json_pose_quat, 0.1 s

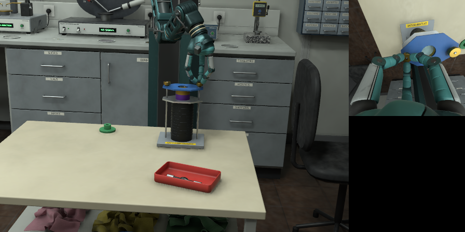R 409 380 243, -1 0 -100, -23 -97 0, 14, tips 0 -15 152, 14 8 152, -13 8 153. Base. Camera 1868 1031 602, -85 -44 -30, -46 89 3
{"arm": {"position": [0.409, 0.380, 0.243], "rotation": [0.002, 0.994, -0.114, -0.003], "gripper": 0.014, "thumb": [0.000, -0.015, 0.152], "index": [0.014, 0.008, 0.152], "middle": [-0.013, 0.008, 0.153]}, "base": [0.000, 0.000, 0.000]}

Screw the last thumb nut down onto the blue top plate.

{"arm": {"position": [0.410, 0.380, 0.245], "rotation": [0.002, 0.997, -0.072, 0.002], "gripper": 0.015, "thumb": [0.000, -0.016, 0.153], "index": [0.014, 0.007, 0.152], "middle": [-0.014, 0.008, 0.153]}}
